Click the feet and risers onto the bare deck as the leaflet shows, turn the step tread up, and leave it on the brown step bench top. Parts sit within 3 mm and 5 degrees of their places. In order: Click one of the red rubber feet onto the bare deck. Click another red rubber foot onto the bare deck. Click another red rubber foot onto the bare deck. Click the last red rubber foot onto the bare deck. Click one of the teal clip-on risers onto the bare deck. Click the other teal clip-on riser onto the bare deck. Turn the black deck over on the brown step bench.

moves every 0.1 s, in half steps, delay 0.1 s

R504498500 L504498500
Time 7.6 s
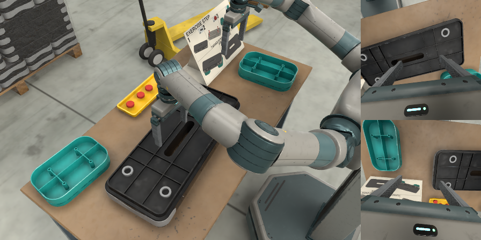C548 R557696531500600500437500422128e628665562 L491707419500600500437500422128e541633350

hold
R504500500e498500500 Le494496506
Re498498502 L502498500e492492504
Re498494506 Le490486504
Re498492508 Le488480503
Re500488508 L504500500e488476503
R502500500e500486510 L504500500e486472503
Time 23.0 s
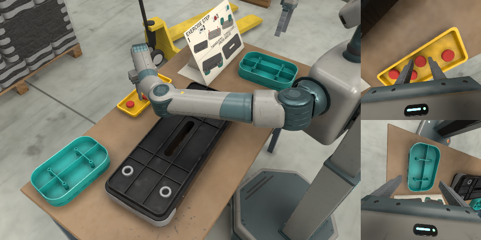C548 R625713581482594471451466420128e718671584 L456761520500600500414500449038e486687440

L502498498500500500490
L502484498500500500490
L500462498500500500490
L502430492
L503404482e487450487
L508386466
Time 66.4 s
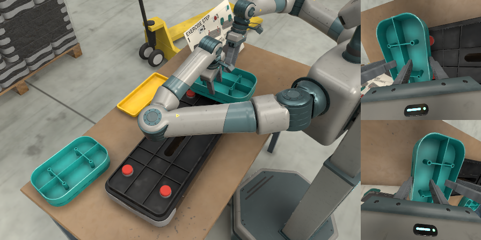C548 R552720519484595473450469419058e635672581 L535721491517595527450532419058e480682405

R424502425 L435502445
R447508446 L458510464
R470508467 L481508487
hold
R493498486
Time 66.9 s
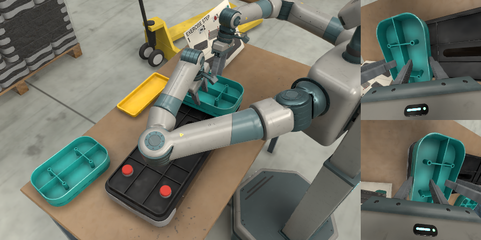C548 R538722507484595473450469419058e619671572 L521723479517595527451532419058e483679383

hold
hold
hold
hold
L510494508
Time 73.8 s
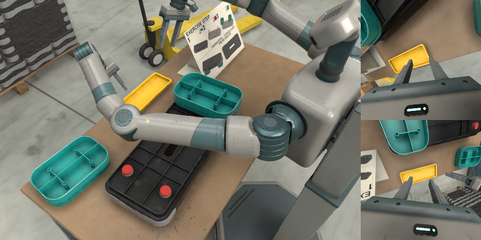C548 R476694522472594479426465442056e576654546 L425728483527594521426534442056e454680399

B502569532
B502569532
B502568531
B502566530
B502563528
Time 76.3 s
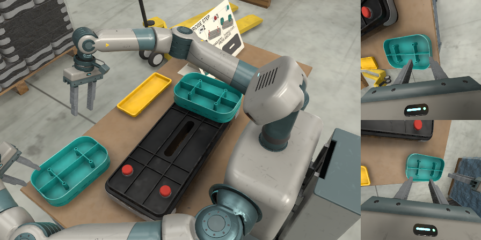C548 R409701438478594474440466428056e502657484 L368728389522594526440534428056e414680313

R506606504 L506496502
R506602502 L506496502
R506592502500500500500 L506496502
R504574502
R504552502
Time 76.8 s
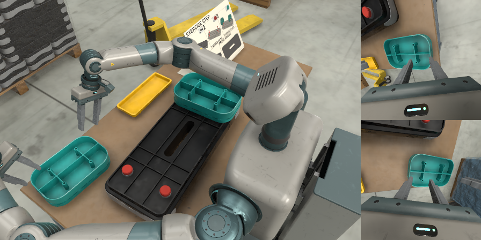C548 R410724438478594474440466428056e504672487 L368728389522594526440534428056e414680313

R504528500
R504512500
hold
L504498500
hold
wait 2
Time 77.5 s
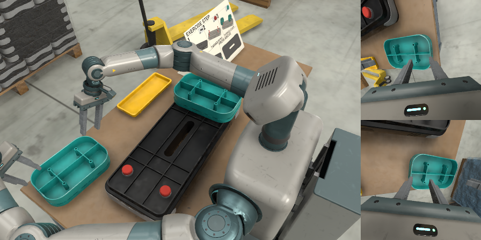C548 R410728439478594474440466428056e504674487 L368728389522594526440534428056e414680313

hold
hold
L506498500
hold
hold
L504496500
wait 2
R502522500 L502520502
R502550500500502500500 L502548504500502502500
R502582498 L502580506
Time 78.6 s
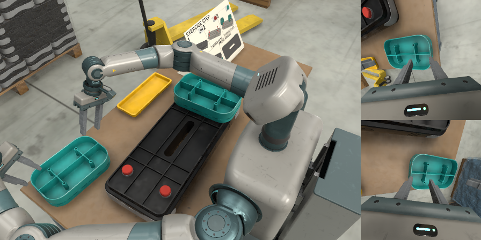C548 R410728439478594474440466428056e504674487 L369728389522594526440534428056e414680312

R502600498 L502598506
R502600498 L502598504500502500500
R502588498 L504588502
R500560494 L508560506
R496534490 L515534511
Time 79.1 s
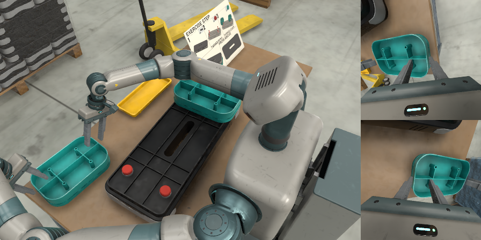C548 R409747438478594474439466428056e504685486 L368747390522594526439534429056e416690314

R491514486 L517512515
R489504484 L517504517
L513500513
R496498490
R496498490
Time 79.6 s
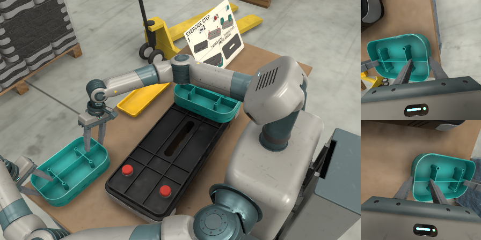C548 R408752437479594475439467428057e503687483 L370752391521594525439533428057e416693314

L510498510
hold
R496498490496500504500
R496484490 L510486510
R496462490 L510464510
R498430490 L510430510e492466508
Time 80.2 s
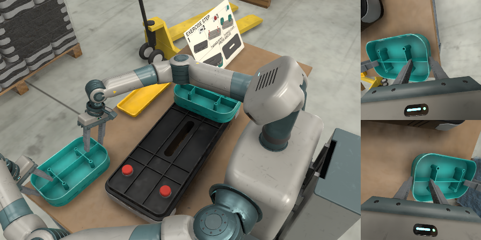C548 R408752437479595475439468428057e502687483 L370752391521595525439532428057e416693314

R500398490 L512398509e490450508
R500374490 L512374509e489438515
R502362490 L513364511e491434518
R515370481496508502500 L517372513504510498500
R543394470496522502500 L525394519504522498500
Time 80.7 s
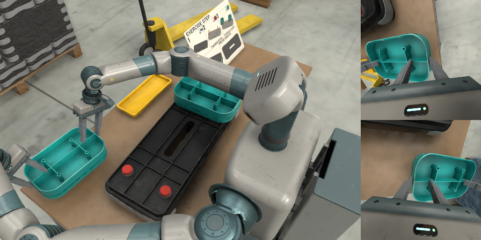C548 R408733437479595475439467428057e502677484 L370733391521595525439532428057e415683314

R568426457496534504500 L535426524504536496500
R584458448496542504500 L543458530504544496500
R589480444496546504500 L548480534504548496500
R589490440494548504500 L552492534502548496500
R585492436494548504500 L556494535502550496500e506488552
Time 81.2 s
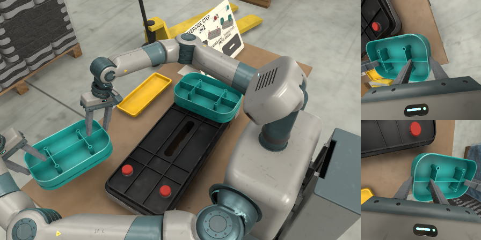C548 R423720429473595483422468446058e509668492 L375719395527595518422532446058e414675322

R583492436496548504500 L560494537504550498500e502480546
R579492436496548504500 L562494537504550496500e504474544
R575494434496548504500 L566494537504548496500e504476542
R571494435496548504500 L568494539502548496500
R567494437496548504500 L572494539502550496500e506478544
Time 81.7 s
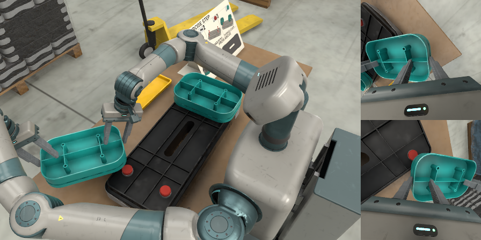C548 R441720416468595493408468477058e508665491 L385719401531595508408532476058e415670329

R563494437496548504500 L576498538502550494500
R559494437498548506500 L580496538502550494500
R557494437498548506500 L584496536502548494500
R553494439498548506500 L588496536500550494500
R549494440498548506500 L590496532500548494500
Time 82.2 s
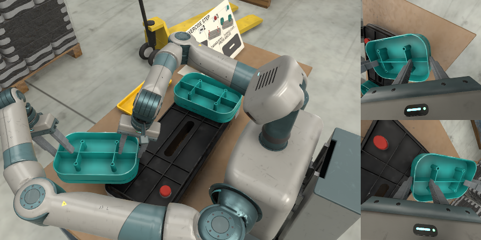C548 R455719404468595503406468506058e500663483 L396719408531595498405532506058e416668335

R545494442500548506500e452460426 L594496534500550494500e512450541
R542494446500546506500e458436420 L593498530498548494500e514436539
R538494450502546506500e466418423 L593496526498546494500e514442539
R530494459502540506500e475432431 L585496520498540492500e512476537
R521496469502532506500e479458447 L571496515498532492500
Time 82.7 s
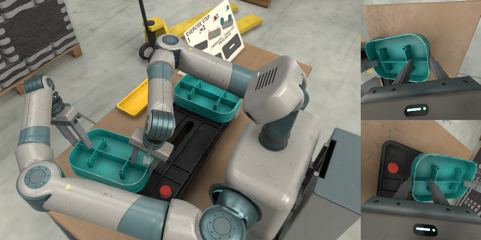C548 R467719390471595514414468540058e489651463 L414719415528595486414531540058e418659343

R509496484502522506500e489476469 L550496508498520494500
Re495492486 L534498502
L522498499498504494500
hold
hold
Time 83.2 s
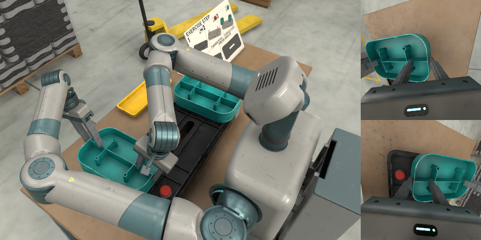C548 R470719386473595517420468550058e487649458 L420719417527595483419532550058e419658345

hold
hold
B499500500
B497500500
B495499501
R494494506 B493499501
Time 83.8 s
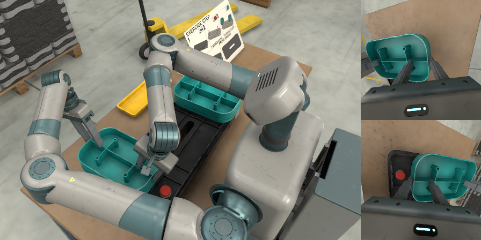C548 R471719386473595517420468550058e488649458 L421719417527595483420532550058e420658345

B492499501
B491499500
B491499500
B490499501
B490499501
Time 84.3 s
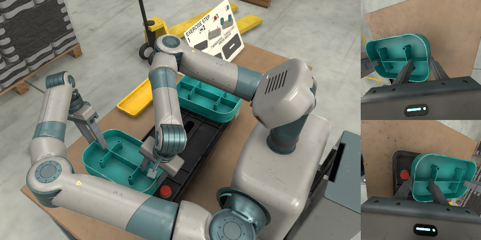C548 R475719384473595517420468550058e491649456 L425719415527595483420532550058e423658343

B490498501
B490499501
B491499501
B491499500
B492499500
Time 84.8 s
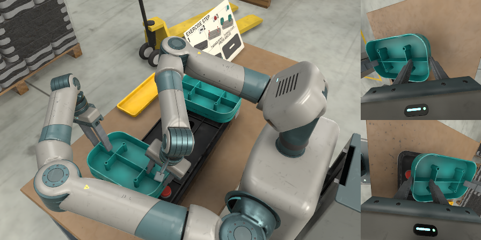C548 R480719381473595517419468550058e497649453 L430719412527595483419532550058e429658340

B494499500
B496499501
B497500501
hold
B499500500
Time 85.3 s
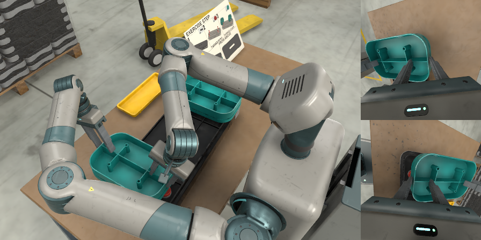C548 R482719380473595517419468550058e498649452 L432719411527595483419532550058e431658339

B498499500
B496499500
B494499500
B492499500
B491499501
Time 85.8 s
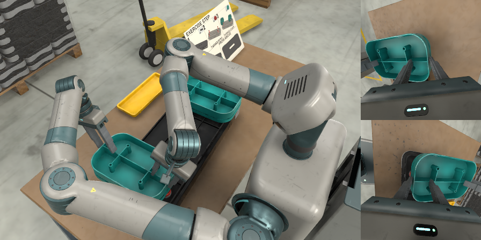C548 R484719379473595517419468550058e501649451 L434719410527595483419532550058e433658338

B491499501
B490499501
B490499500
B490499500
B491499501
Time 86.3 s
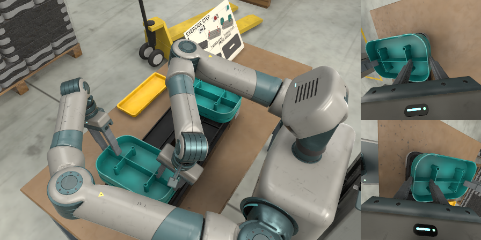C548 R488719377473595517419468549058e504649449 L438719408527595483419532549058e437658336

B492499501
B494499500
B496499500
B498500500
hold
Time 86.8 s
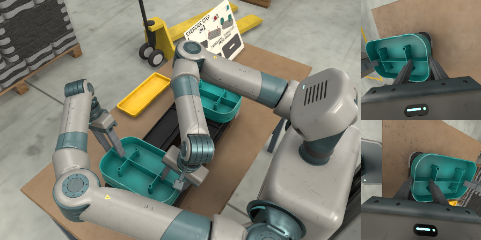C548 R491719375473595517419468549058e508649448 L441719406527595483419532549058e441658334

hold
hold
hold
R496508508 L516510493
R496520506502500506500 L518520493
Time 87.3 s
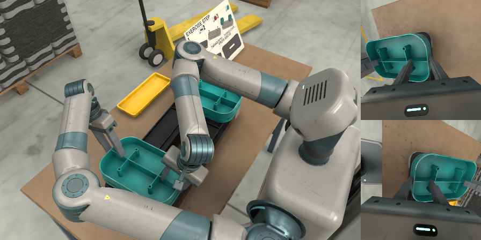C548 R491719375473595517419468549058e508649448 L441719406527595483419532549058e441658334

R496522506 L516522491496500496500
L514512493
hold
hold
hold
R492504508 L514506495
